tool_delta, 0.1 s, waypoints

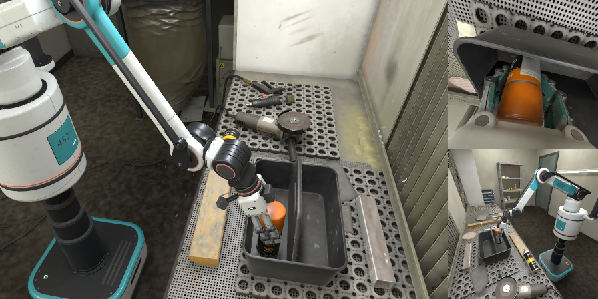R 130 738 526, 45 89 -8, 17 0 99, 65. Camera 866, 0 66 75, 100 0 0

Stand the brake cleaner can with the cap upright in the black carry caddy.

R500500501500499500530
